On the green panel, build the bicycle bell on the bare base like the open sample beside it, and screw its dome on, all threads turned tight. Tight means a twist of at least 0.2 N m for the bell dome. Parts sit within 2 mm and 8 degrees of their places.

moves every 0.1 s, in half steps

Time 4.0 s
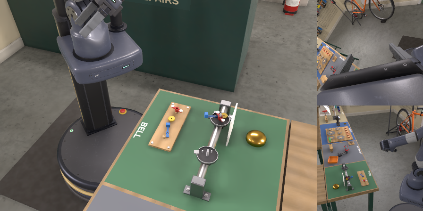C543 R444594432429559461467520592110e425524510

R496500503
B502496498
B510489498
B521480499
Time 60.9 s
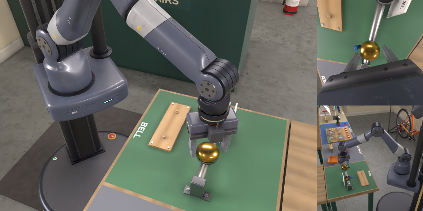C543 R528650368501600500597500526070e465549418

R496500503498390499500
R496500503500388500500
R496500503499388502500
R496502500498390499500
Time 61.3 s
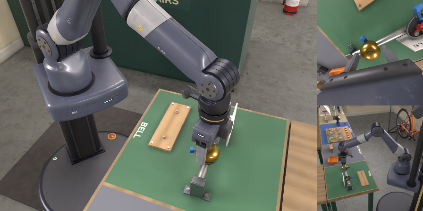C543 R528650369500600500545500589070e466549418

R496500503498390499500
R495500502498388499500
R496500503500392500500
R497500501500392500500
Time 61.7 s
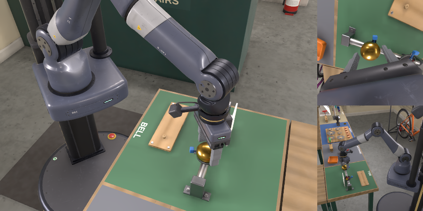C543 R528650369500600500464500593070e465549418

R497500501498390499500
R496500503498390499500
R496500503498388499500
R497500501498396499500
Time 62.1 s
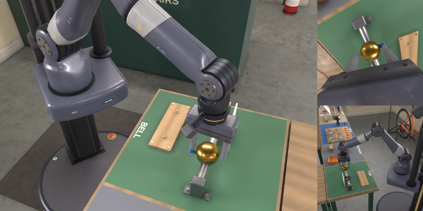C543 R528650369500600500407500536070e465549418

R496500500500436500500
R495500502500478500500
hold
hold
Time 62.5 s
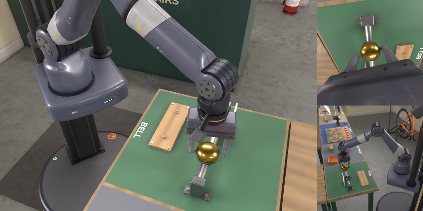C543 R528650368500600500402500518070e465549418

R497500501500500500495
hold
R496500503500500500495
R496500503
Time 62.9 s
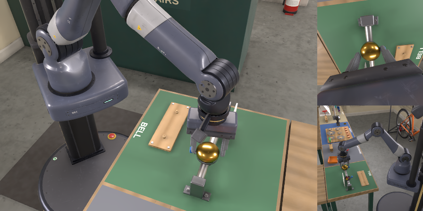C543 R528650368500600500402500518062e466549418

R496500503500500500495
hold
R497500501498500499495
hold
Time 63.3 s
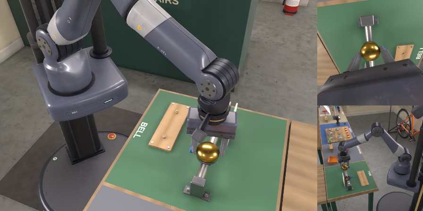C543 R528650369500600500402500518058e466549418

R497500501500508500500
R497500501501548498500
R497500501501588498500
R497500501500606500500
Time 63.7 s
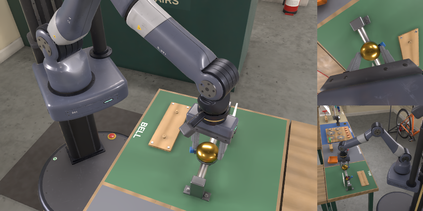C543 R528650369500600500419500559058e465549418

R497500501500610500500
R497500501501610498500
R497500501501612498500
R497500501500612500500
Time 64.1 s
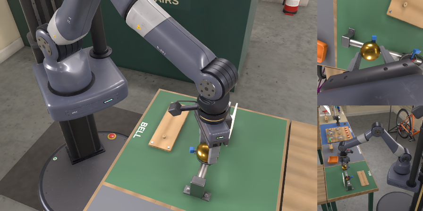C543 R528650369500600500489500599058e465549418

R498500499500612500500
R498500499501612498500
R498500499501612498500
R498500499501610498500
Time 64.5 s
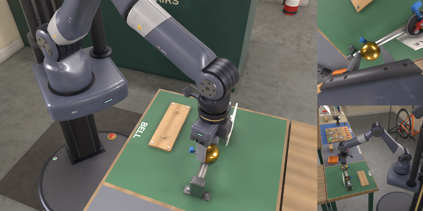C543 R528650369499600500567501574058e466549418

R498500499501612498500
R498500499501610498500
R498500499499612497500
R498500499499610497500
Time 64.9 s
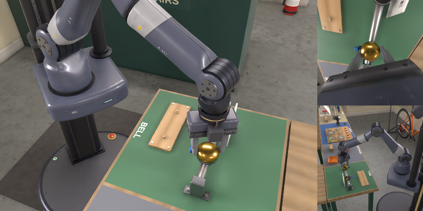C543 R528650369499600500600501501058e466549418

R496500498499612497500
R496500498501612498500
R496500498500612500500
R496500498498612499500
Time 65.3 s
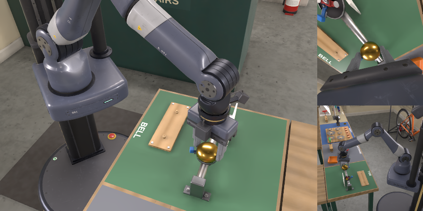C543 R528650369500600501568500426058e466549418

R496500498498610499500
R496500498500612500500
R496500498500612500500
R496500500500610500500
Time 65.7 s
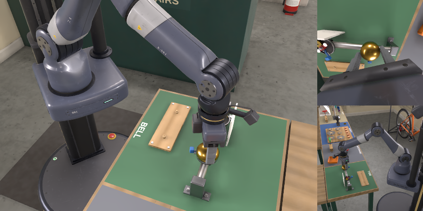C543 R528650369500600500490500400058e466549418

R496500500500604500500
R496500500500564500500
R496500500500524500500
hold
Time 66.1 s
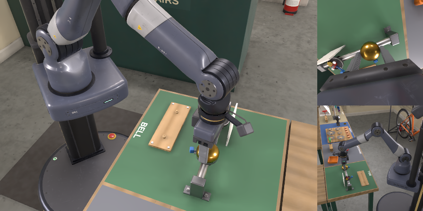C543 R528650369500600500453500412058e466549418

hold
R496500500500500500511
hold
hold
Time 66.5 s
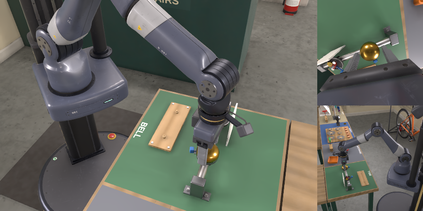C543 R528650368500600500452500412069e466549418

hold
R496500503500474500500
R496500503500430500500
R496500503498400499500
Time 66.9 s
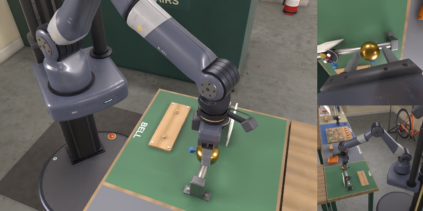C543 R528650368500600500485500401069e466549418

R496500503498390499500
R496500503500390500500
R497500501500388500500
R496500500500390500500
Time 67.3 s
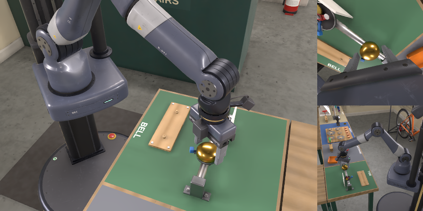C543 R528650368500600500564500423069e466549418

R495500502500390500500
R496500503498390499500
R497500501498390499500
R497500501500388500500
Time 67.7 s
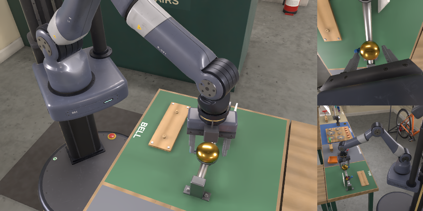C543 R528650368500600500600500496069e465549418

R496502503500392500500
R496500503500390500500
R496500503498388499500
R497500501498390499500
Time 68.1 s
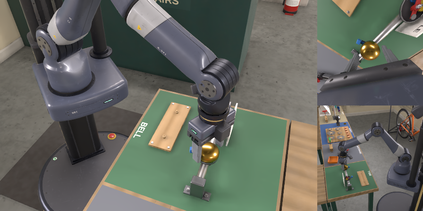C543 R528650368500600500571500571069e465549418

R496500503500388500500
R495500502500390500500
R496500500498390499500
R497500501498388499500
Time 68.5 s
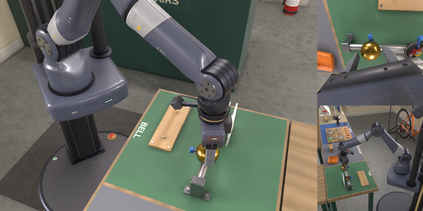C543 R528650368500600500494500600069e465549418

R496500503498388499500
R496500503498390499500
R496500503497390501500
R496502503499390502500
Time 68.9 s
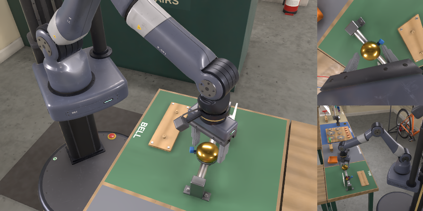C543 R528650369500600500422500562069e465549418

R497500501500390500500
R496500500500414500500
R495500502498460499500
R496500503
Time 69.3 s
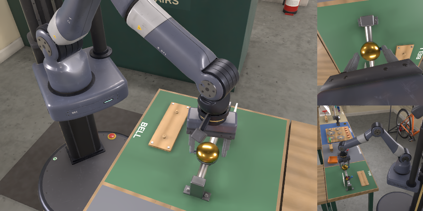C543 R528650368500600500402500518069e466549418

hold
hold
R497500501500500500495
hold
R496502503500500500495
